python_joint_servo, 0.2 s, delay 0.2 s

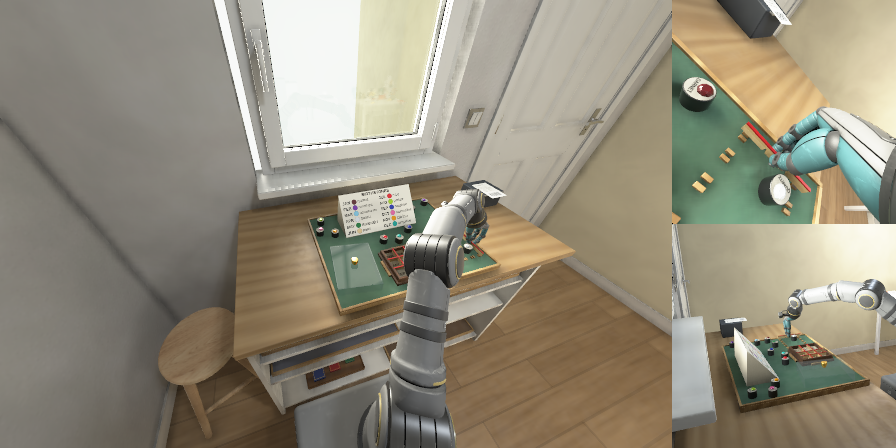R joints 27 46 -33 63 -2 48 45, 432 -468 43, 0 0 -100, 2 -100 0, 0, tips 12 34 105, 17 45 105, 3 45 106. Torso joints 385. Base. Camera 22 133 569, 75 -22 -63, -28 -96 0
arm.servo_j([0.473, 0.799, -0.572, 1.096, -0.039, 0.838, 0.777])
arm.gripper.move(0.000)
arm.move_thumb(0.012, 0.034, 0.105)
arm.move_index(0.017, 0.045, 0.105)
arm.move_middle(0.003, 0.045, 0.106)
torso.move(0.385)
base.move(0.000, 0.000, 0.000)

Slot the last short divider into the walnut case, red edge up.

arm.servo_j([0.190, 0.551, -0.692, 1.427, -0.183, 0.789, 0.942])
arm.move_thumb(0.014, 0.046, 0.100)
arm.move_index(0.017, 0.038, 0.103)
arm.move_middle(0.004, 0.038, 0.103)
